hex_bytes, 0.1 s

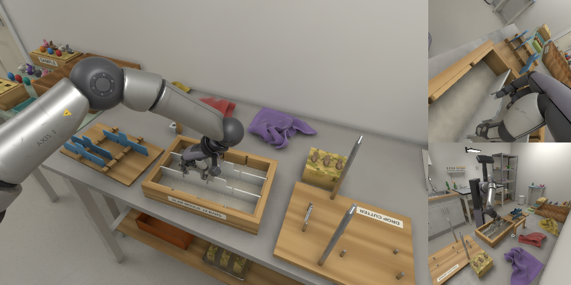R -66 580 497, 0 100 -1, -92 0 39, 31, tips 12 9 105, 13 69 105, 5 36 58, -9 34 51. Base. Camera 651, -1 68 73, 100 2 0

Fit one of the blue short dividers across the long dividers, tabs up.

8008007A88008008009AC80080080080080080080080380D800800800800800800
